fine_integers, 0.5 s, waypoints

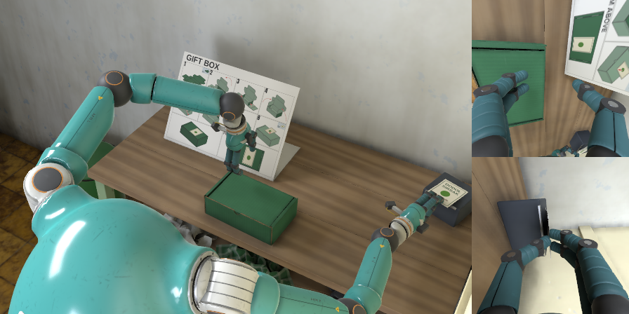R 778 -483 850, 96 -29 -4, 4 -2 100, 0, tips 0 -7 144, 12 5 146, -12 5 146. L 604 36 904, 28 -2 -96, 96 -3 28, 69, tips 0 44 146, 12 -42 147, -12 -42 147. Base. Camera -531 -625 2032, 65 39 -65, 52 -86 0
77770,-48307,85003,13753,10145,9826,0,0,-672,14447,1151,477,14555,-1152,496,14610,60393,3632,90425,21019,20298,2811,6948,0,4411,14561,1151,-4245,14663,-1151,-4249,14677,0,0,0

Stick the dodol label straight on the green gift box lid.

79030,-48532,94621,13832,10219,9780,0,0,1348,13171,1152,-1200,13681,-1152,-1295,13699,60370,3644,90446,21016,20296,2813,7013,0,4437,14561,1152,-4332,14648,-1151,-4284,14679,-3,7,0
